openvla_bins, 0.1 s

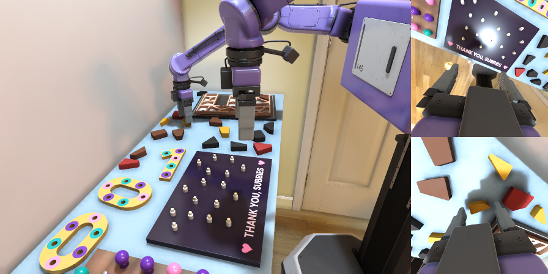R -83 -85 1056, 6 87 49, -43 -42 80, 66. L 81 -31 540, 6 87 49, 5 -49 87, 94. Base. Camera 473, -6 -87 -49

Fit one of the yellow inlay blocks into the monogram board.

128 131 130 127 129 129 179 128 128 128 128 128 128 255 128 128 128
